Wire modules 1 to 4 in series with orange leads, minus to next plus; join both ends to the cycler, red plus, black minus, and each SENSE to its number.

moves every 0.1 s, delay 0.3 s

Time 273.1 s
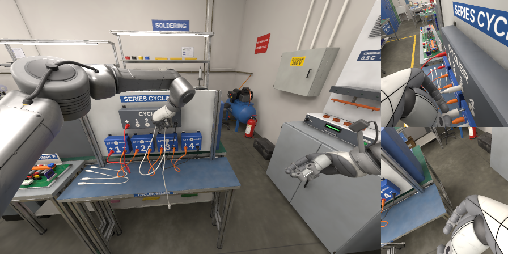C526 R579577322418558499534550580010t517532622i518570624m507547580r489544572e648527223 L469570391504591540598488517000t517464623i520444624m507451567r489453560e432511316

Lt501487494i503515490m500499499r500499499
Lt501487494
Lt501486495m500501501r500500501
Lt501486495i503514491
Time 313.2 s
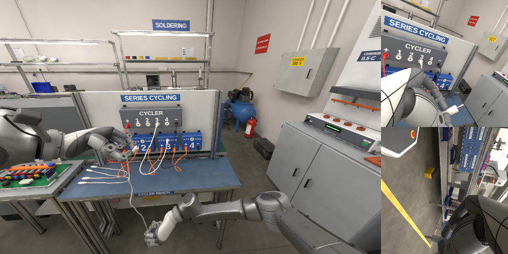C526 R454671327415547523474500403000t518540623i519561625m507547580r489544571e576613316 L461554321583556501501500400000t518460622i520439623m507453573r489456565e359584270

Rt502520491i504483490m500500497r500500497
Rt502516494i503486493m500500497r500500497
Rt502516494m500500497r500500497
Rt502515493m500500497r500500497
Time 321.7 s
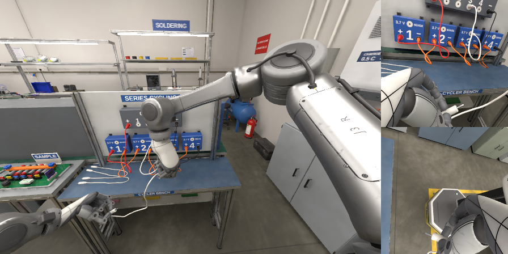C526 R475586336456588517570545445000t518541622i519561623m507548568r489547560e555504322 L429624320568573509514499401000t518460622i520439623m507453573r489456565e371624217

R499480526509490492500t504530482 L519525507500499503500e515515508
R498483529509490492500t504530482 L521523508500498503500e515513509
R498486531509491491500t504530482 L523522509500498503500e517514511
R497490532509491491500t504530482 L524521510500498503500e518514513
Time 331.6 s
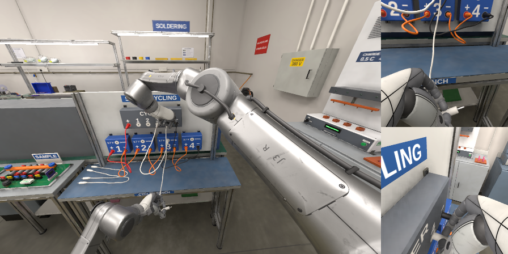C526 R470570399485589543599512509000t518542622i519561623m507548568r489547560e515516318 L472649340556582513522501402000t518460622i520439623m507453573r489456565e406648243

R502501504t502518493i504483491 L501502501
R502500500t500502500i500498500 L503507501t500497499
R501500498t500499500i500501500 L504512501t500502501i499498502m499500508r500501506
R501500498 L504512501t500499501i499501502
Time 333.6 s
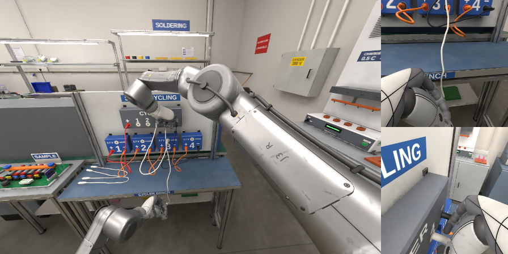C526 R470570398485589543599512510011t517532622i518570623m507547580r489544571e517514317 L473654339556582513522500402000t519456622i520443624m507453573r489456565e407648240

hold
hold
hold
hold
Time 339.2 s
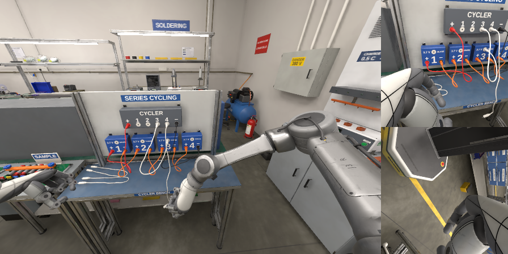C526 R483629335436563543481541411012t516531622i518571623m507547580r489544571e591543330 L404594317557582510517500402011t517469622i518430623m507453580r489457571e357604221

R500534508494513513500
R499533509494513512500
R498533511494513512500
R498533512494513512500
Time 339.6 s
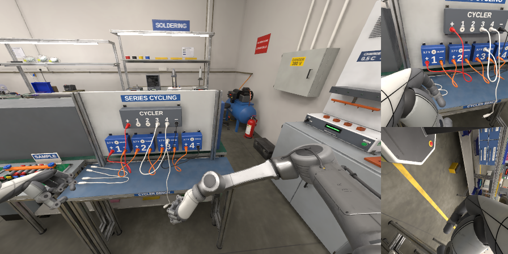C526 R482644338434557549459526413012t516531622i518571623m507547580r489544571e600569326 L404594317557582510517500402011t517469622i518430623m507453580r489457571e357604221

R498532513494513512500
R498529513495513512500
R499519508497509508500
hold
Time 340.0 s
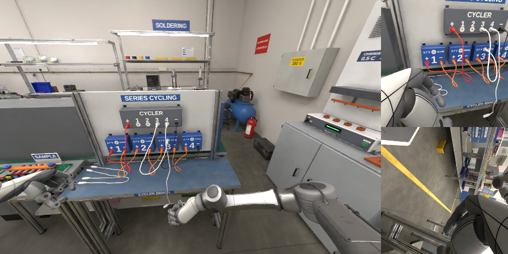C526 R480659344434550557438506422012t516531622i518571623m507547580r489544571e605604310 L404594317557582510517500402011t517469622i518430623m507453580r489457571e357604221

R501501500
hold
hold
hold
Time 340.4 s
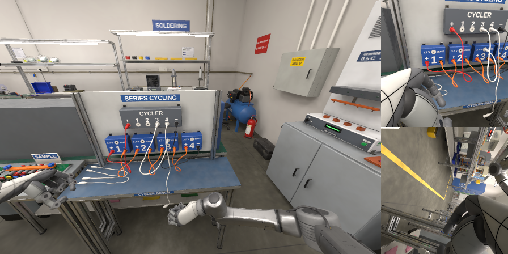C526 R480664347436547560432500427012t516531622i518571623m507547580r489544571e604614303 L404594317557582510517500402011t517469622i518430623m507453580r489457571e357604222

R500499500
hold
hold
R500499499
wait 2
R498505501502501508500
R496512503503503515500
R496515504503504518500
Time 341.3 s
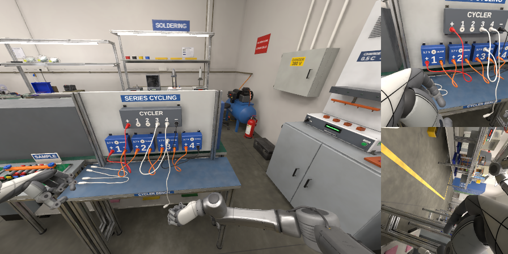C526 R480664347436547560431500427012t516531622i518571623m507547580r489544571e603615303 L404594317557582510517500402011t517469622i518430623m507453580r489457571e357604222

R495514504504504519500
R494514505504505519500
R494513505504505518500
R493512506504505518500
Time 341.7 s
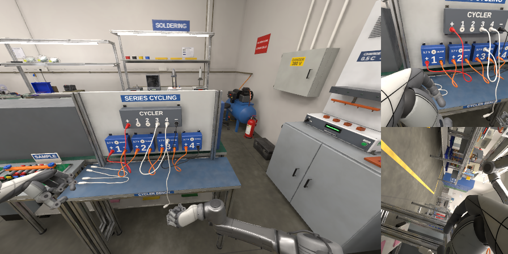C526 R477668349429530564431488429012t516531622i518571623m507547580r489544571e594636283 L404593317557582510517500402011t517469622i518430623m507453580r489457571e357604222

R492510507504505518500
R490507508503504518500
R489504510503504517500
R488500512502503510500
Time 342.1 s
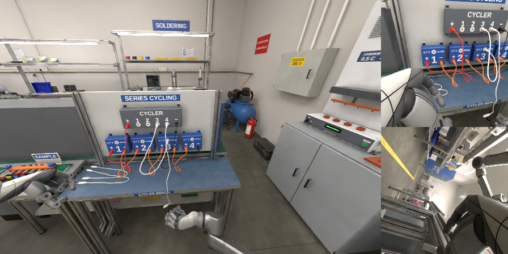C526 R474673352428507569432472432012t516531622i518571623m507547580r489544571e576647272 L404594318557582510517500402011t517469622i518430623m507453580r489457571e357604222

R488497513
R492494511
R496494507
R498496503
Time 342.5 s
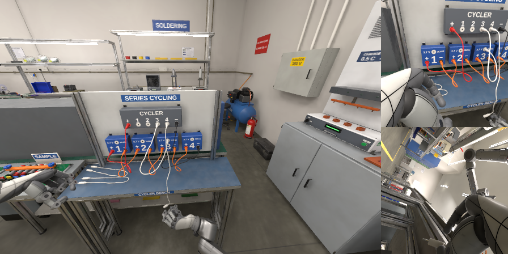C526 R470674356431490572436461434012t516531622i518571623m507547580r489544571e563648273 L404594318557582510517500402011t517469622i518430623m507453580r489457571e357604222

hold
hold
hold
R502500500t500501500i500499500
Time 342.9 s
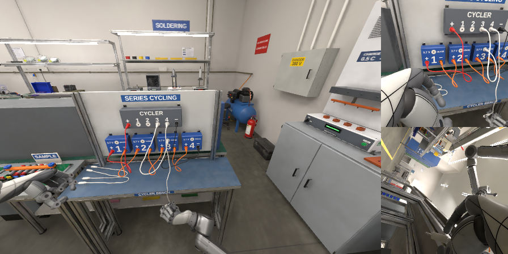C526 R467672360432491572435461434012t516531622i518571623m507547580r489544571e560647276 L404594318557582510517500402011t517469622i518430623m507453580r489457571e357604222

Rt501504500i501496500
hold
Rt501504500i500495500
Rt501504500i500496500
Rt501504500i500496500
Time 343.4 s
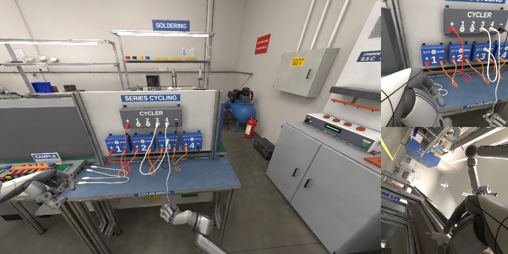C526 R468673360432491573435461434010t517532622i518570623m507547580r489544571e561647277 L404594318557582510517500402011t517469622i518430623m507453580r489457571e357604222

Rt501504500i501495500
Rt501504500
Rt500505499i500495498
Rt502516493i503484490m500500497r500500498
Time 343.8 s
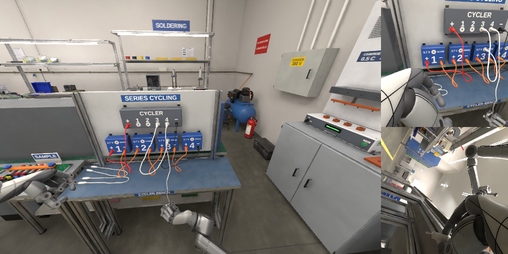C526 R468673360432491573435461434002t518537622i519564624m507547580r489544571e561647277 L404594318557582510517500402011t517469622i518430623m507453580r489457571e357604222

R501499498t503527486i505475482r500500497
R502496493502499498500t504529484i506473480m500500496r500500497
R503493488504497495500t503528486i504473482m500500497r500500497
R505489483506495493500t503527487m500500497r500500497
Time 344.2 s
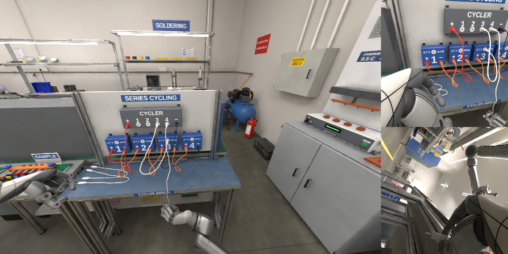C526 R468673360432491573435461434000t518539622i520562623m507547580r489544571e561647277 L404594318557582510517500402011t517469622i518430623m507453580r489457571e357604222

R507486481507494491500t502523491i505477487m500500497r500500497
R509483479509493489500t501518494i503482490m500500497r500501497
R510480478510492487500t502519493i504481489m500500497r500501497
R512478479510491487500t502522490i504478486m500500497r500501497
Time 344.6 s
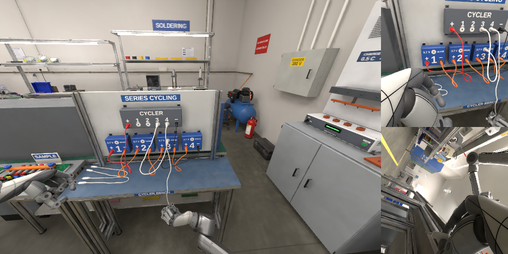C526 R469670355428492569436470430000t518541620i519561622m507547575r489544567e568647275 L404594318557582510517500402011t517469622i518430623m507453580r489457571e357604222

R512477481510491487500t503525487i505475483m500500497r500501497
R512477483510491487500t503528486i506473481m500501497
R512476485510491487500t503528486r500501498
R513475487510491487500t503527487m500501498r500501499
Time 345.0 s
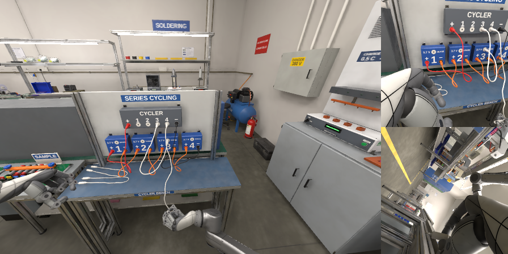C526 R473661345419498559441495419000t518541621i520562623m507547571r489545562e590641278 L404594318557582510517500402011t517469622i518430623m507453580r489457571e357604222

R514474489510491487500t503527487m500501499
R514472491510490487500t503527487
R514471493510490487500t503527487
R514472495510491486500t503527487
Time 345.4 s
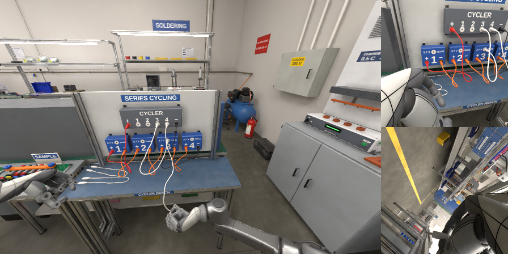C526 R477653339414506551450516415000t518541620i519561623m507548568r489546560e601631286 L404594318557582510517500402011t517469622i518430623m507453580r489457571e357604222

R514472497509491486500t503527487e514443535
R514471499509491486500t503527487
R514471501510491487500t503527487
R514471503510491487500t503527487 L501498499
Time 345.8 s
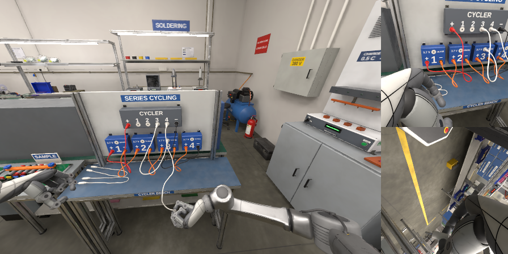C526 R483640334410518540469540414000t518541620i519561623m507549568r489546560e613604304 L404594317557582510517500402011t517469622i518430623m507453580r489457571e357604222

R514471505510491486500t503527487
R513471507510491486500t503527487
R513471509509492486500t502527487
R513472511509492486500t502527487
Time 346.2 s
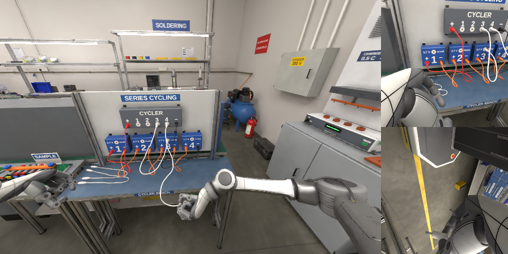C526 R489630334410529534487555417000t518541620i519561623m507549568r489546560e615586312 L404593317557582510517500402011t517469622i518430623m507453580r489457571e357604222

R512473512510492486500t502527487
R511474515510492486500t502527487
R510475517510492486500t502527487
R509476518510492486500t502527487
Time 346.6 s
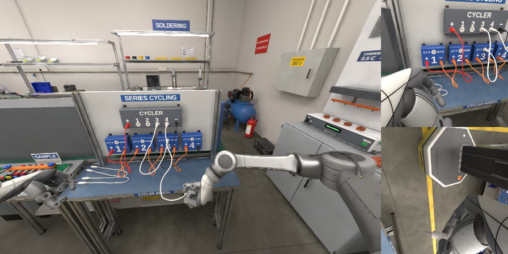C526 R495619338414543528509567426000t518541620i519561623m507549568r489546560e614566318 L404593317557582510517500402011t517469622i518430623m507453580r489457571e357604222

R509477520510492486500t502527487
R508479522510492486500t502527487
R507481523510492486500t502527487
R506482525510492486500t502527487
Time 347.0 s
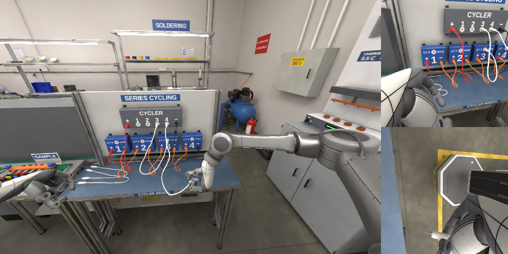C526 R499609345421555525532573440000t518541620i519561623m507549568r489546560e609551322 L404593317557582510517500402011t517469622i518430623m507453580r489457571e357604222

R505483526510492486500t502527487
R504486527510493486500t502527487i506473481e475476507
R504488527510493486500t502527487
R503489528511492486500t502527487
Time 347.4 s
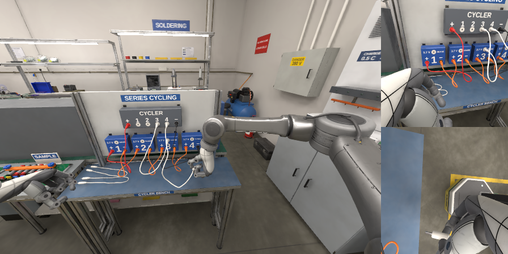C526 R503602355430567525553572456000t518541620i519561623m507549568r489546560e602540325 L404593317557582510517500402011t517469622i518430623m507453580r489457571e357604222

R502491528511492486500t502527487
R501493528511493486500t502527487
R500495529510493486500t502527487
R499496530510492486500t502527487
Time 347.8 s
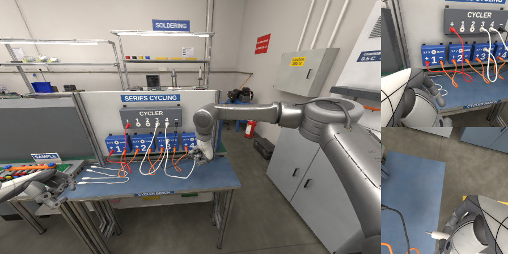C526 R505597367441576528572565474000t518541620i519561623m507549568r489546560e592531327 L404593317557582510517500402011t517469622i518430623m507453580r489457571e357604221

R498498529511492486500t502527487
R497499527510493487500t502527487
R498500524509494489500t502527487
R498501520507496492500t502527487
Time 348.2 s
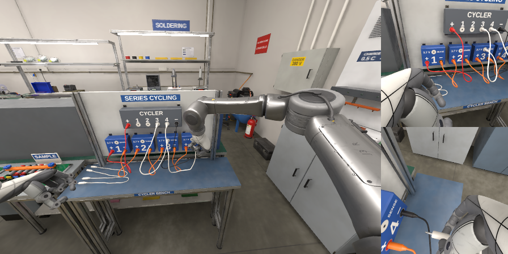C526 R506596382456583534587549495000t518541620i519561623m507549568r489546560e578526330 L404593317557582510517500402011t517469622i518430623m507453580r489457571e357604221

R499501515505498495500t502527487
R500500508t502527487
Rt501522490i505476484r500501500
Rt501517494i504481489m500501498r500501499
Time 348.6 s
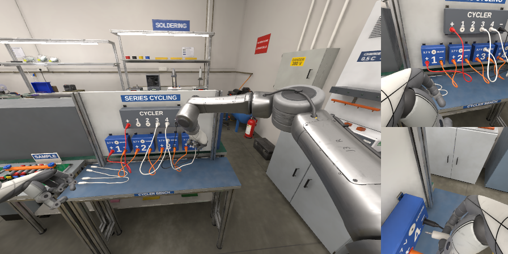C526 R505596392465585540593535507000t518541620i519561623m507549568r489546560e570526331 L404593317557582510517500402011t517469622i518430623m507453580r489457571e357604221

Rt500512496i503486492
Rt500511497i503487493m500500499
Rt500511496m500499501
Rt500512496r500500501
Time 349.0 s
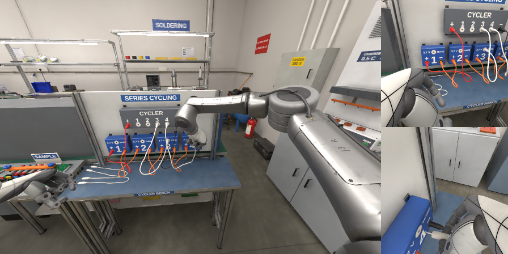C526 R505596394466584542594534508000t518541621i519561623m507549567r489547560e570526331 L404593317557582510517500402011t517469622i518430623m507453580r489457571e357604221

Rt500512496
Rt500512496
Rt501512495
Rt501513495
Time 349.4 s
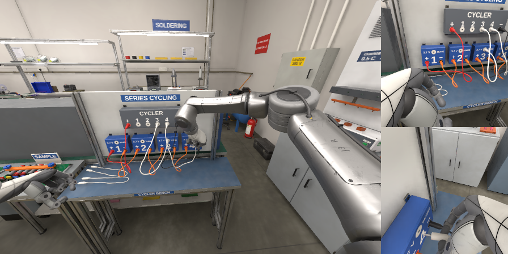C526 R505596394466584542594534507000t518540622i521561623m507549567r489547559e570526331 L404593317557582510517500402011t517469622i518430623m507453580r489457571e357604221

Rt501513495m500500501
Rt501512496
R500499500499501500500t501511496i500488493
R499500502498505500500t501510496i500489494
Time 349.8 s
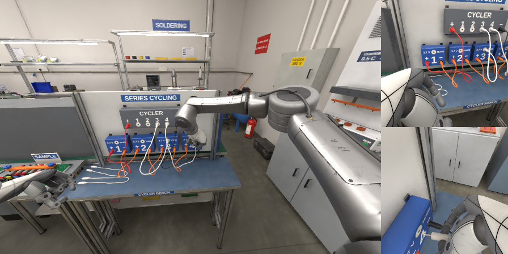C526 R505596394466584542594534507000t518540622i521561623m507549567r489547560e570526331 L404593317557582510517500402011t517469622i518430623m507453580r489457571e357604221

R499501503497509499500t501509497i500490495
R498501503497510499500t501509497i501491495
R499501504497509500500t501510497
R500500505t501509497i501492496
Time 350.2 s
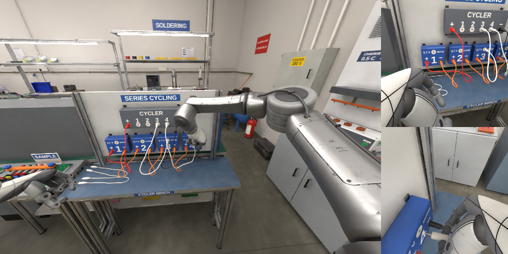C526 R504597394467585541594534504000t518540622i520561623m507549568r489547560e568526331 L404593317557582510517500402011t517469622i518430623m507453580r489457571e357604221

R501500505
R501500504502501500500
R500500503503501500500t501509497i502491496
R500500504t501511496i502489494
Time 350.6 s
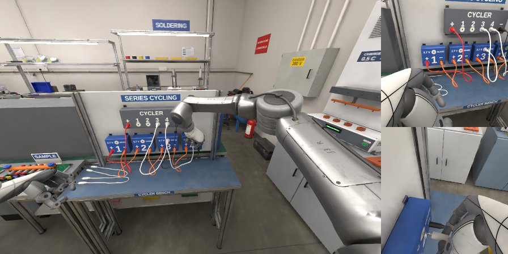C526 R504597397473587541594534491000t518539622i519562623m507549568r489547560e562529332 L404593317557582510517500402011t517469622i518430623m507453580r489457571e357604221

R501500505501500500500t502513495i503487493
R502500505t502515494i503485492
R502500505t502517493i503484491
Rt500510497i501492497
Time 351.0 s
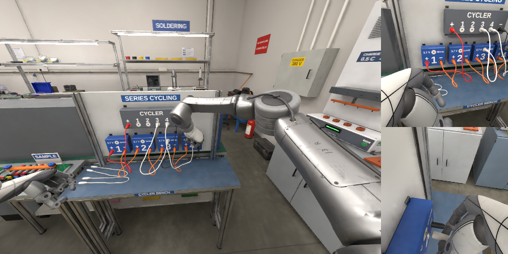C526 R503597398473586544594534491000t518540621i519562623m507549568r489547560e561529333 L404593317557582510517500402011t517469622i518430623m507453580r489457571e357604222

Rt500507498i500494498
Rt500509497i500492497
Rt500498502i499503503m500498512r500496511
Rt500501502i500500503
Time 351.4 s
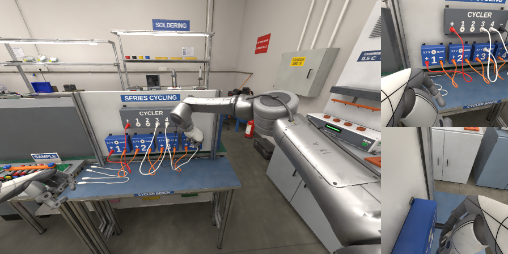C526 R504598400473586544594534491000t519545620i521556620m507549568r489547560e561529332 L404594317557582510517500402011t517469622i518430623m507453580r489457571e357604221

Ri500498502
Rt501507497i501493496m500501502r500500501
Rt502516492i503484490m500500497r500500497
Rt502517492i503484490
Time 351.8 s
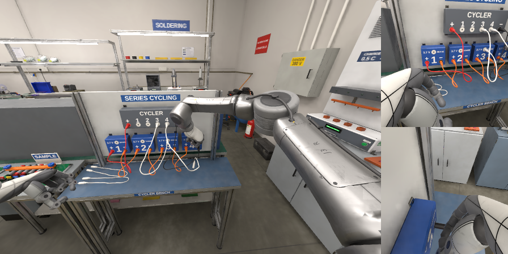C526 R504598400473586544594534491000t519544622i520558623m507546577r489543568e561529333 L404593317557582510517500402011t517469622i518430623m507453580r489457571e357604221

Rt502510496i502491495m500500496r500500497
Rt501503499i501497499m500500497r500500497
Rt500501499i500499499m500500497r500500497
Rm500500497r500501497
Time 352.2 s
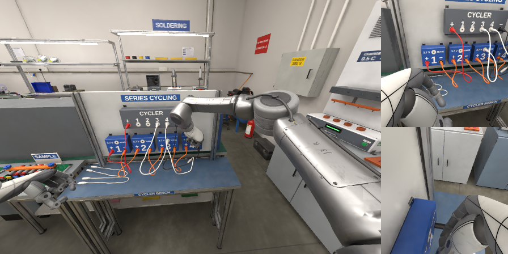C526 R504598399473586544594534491000t519545622i520556623m507547577r489543568e561529333 L404593317557582510517500402011t517469622i518430623m507453580r489457571e357604221

Ri500499499m500501498
Rr500501500
Rm500501501
Rm500500501
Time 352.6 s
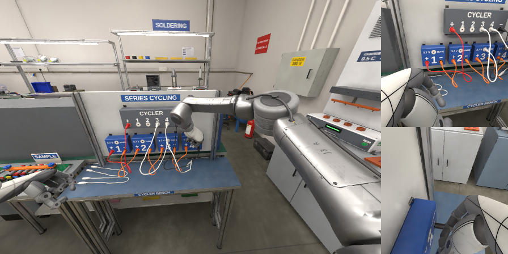C526 R504598399473586544594534491000t519544622i520557623m507547573r489544564e561529332 L404593317557582510517500402011t517469622i518430623m507453580r489457571e357604221

Rr500500501
hold
hold
Rt500503499i500497499m500500501
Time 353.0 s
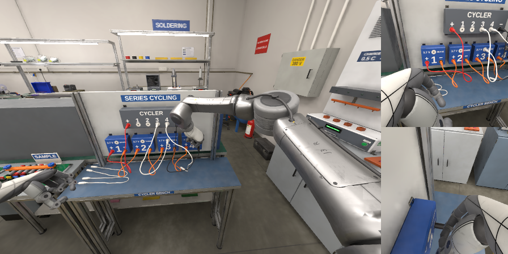C526 R504598399473586544594534491000t519544622i520557623m507548573r489545564e561529332 L404593317557582510517500402011t517469622i518430623m507453580r489457571e357604221

Rt502511495i501489494
Rt504518492i503483490m500500499r500500499
Rt503514494i503487492m500500499r500501500
Rt501501498i501498497m500500502r500499503
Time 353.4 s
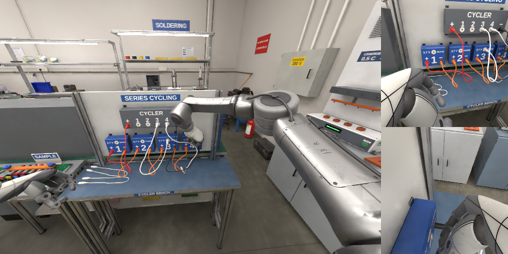C526 R504598399473586544594534491000t519545622i520557623m507547573r489545565e561529332 L404593317557582510517500402011t517469622i518430623m507453580r489457571e357604221

Rt498489501i499510501r500499506
Rt497486501i498513501
Rm500500502r500500504
Rm500500502
Rm500500502
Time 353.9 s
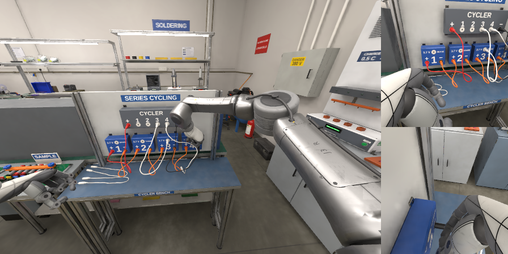C526 R504598399473586544594534491000t518541621i519561623m507547575r489544569e561529332 L404593317557582510517500402011t517469622i518430623m507453580r489457571e357604221

Rm499500502
R502497493m499500502
R504494483m500500502
R505491472m500500502
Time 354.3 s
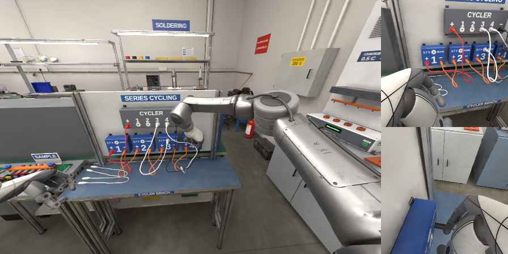C526 R504598399473586544594534491010t517532622i518570624m507547577r489544572e561529332 L404593317557582510517500402011t517469622i518430623m507453580r489457571e357604221

R506490464
R507493461
R509498460
R509501460
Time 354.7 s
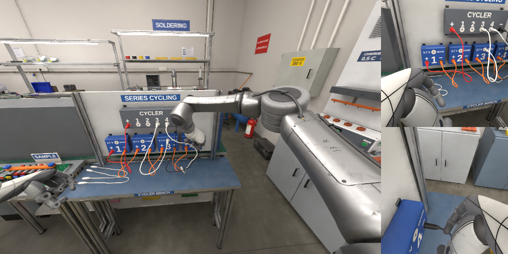C526 R505595389473585544594534491010t517532622i518570624m507547580r489544572e567525331 L404593317557582510517500402011t517469622i518430623m507453580r489457571e357604221

R509501459
R508501463
R507500469
R505500479
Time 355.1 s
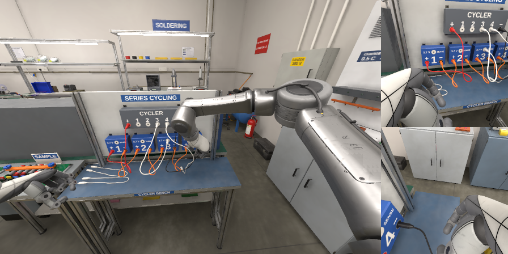C526 R508595374473585545594534491011t517532622i518570624m507547580r489544572e573522329 L404593317557582510517500402011t517469622i518430623m507453580r489457571e357604221

R503500491
R501500498
hold
hold
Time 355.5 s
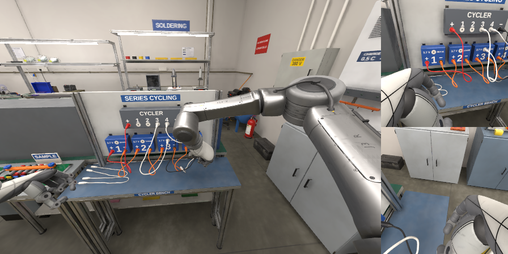C526 R511595363473586544594534491011t517532622i518570624m507547580r489544572e577520328 L404593317557582510517500402011t517469622i518430623m507453580r489457571e357604222

R501499500501500500500
R500502504507500499500
R499505509513500499500
R499505511515500498500
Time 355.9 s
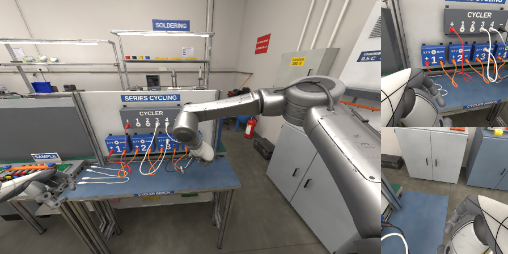C526 R510595363473586544594534491011t517532622i518570624m507547580r489544572e577520328 L404593317557582510517500402011t517469622i518430623m507453580r489457571e357604222

R499505511515501498500
R499506510515501498500
R500506511516500498500
R500506511516500498500e481502503
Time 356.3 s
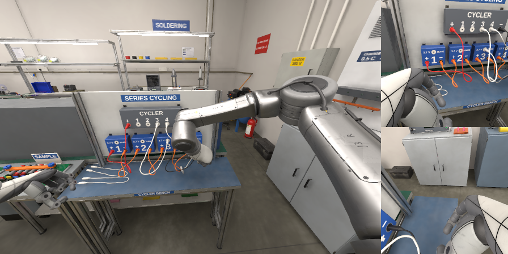C526 R510597368476575561595532498011t517532622i518570624m507547580r489544572e572520329 L404593317557582510517500402011t517469622i518430623m507453580r489457571e357604222

R500506511516501498500
R499506511516501498500
R498506512514500498500
R498508514509500499500
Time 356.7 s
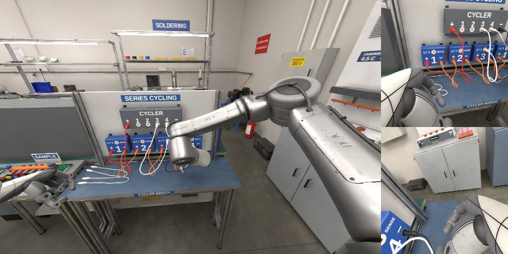C526 R509600374478562576595529504011t517532622i518570624m507547580r489544572e567521330 L404594317557582510517500402011t517469622i518430623m507453580r489457571e357604222

R498510517
R498509516
R498506513
R499503506500500500500
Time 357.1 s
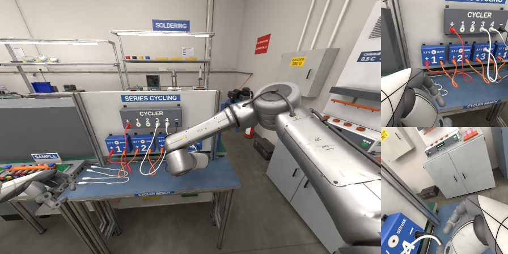C526 R508603382479548585596526508011t517532622i518570624m507547580r489544572e559526332 L404594317557582510517500402011t517469622i518430623m507453580r489457571e357604222

hold
R501499499
hold
Rt500501500i500498500
